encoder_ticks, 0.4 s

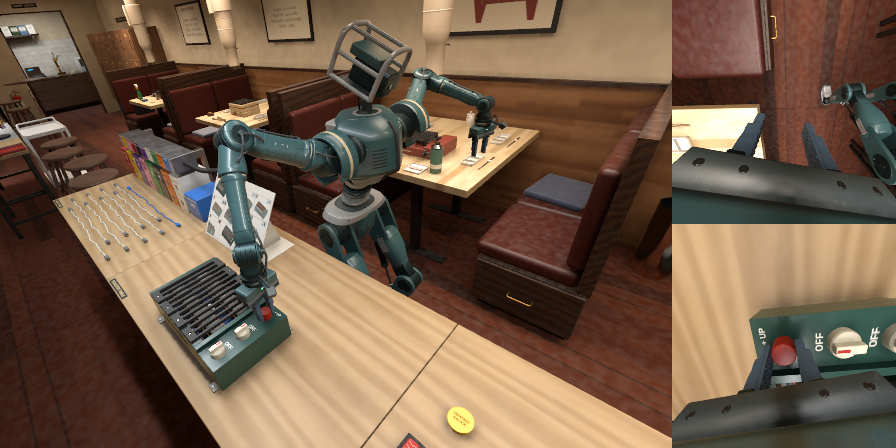R joints 24 124 -83 104 -57 35 -42, 135 -616 111, 1 0 -100, 13 -99 0, 31. L joints 50 123 -65 117 104 -72 -18, 223 536 222, -1 1 -100, -26 -97 0, 52. Torso joints 418. Base. Camera 788 -909 814, -62 57 -54, 72 69 -9
2319,3454,1103,3234,1399,2450,1574,31,2613,3446,1309,3381,3231,1228,1842,52,418,0,0,2048

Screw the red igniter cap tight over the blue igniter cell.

2172,3467,1156,3232,1552,2387,2080,23,2613,3447,1309,3382,3231,1228,1842,52,418,0,0,2048
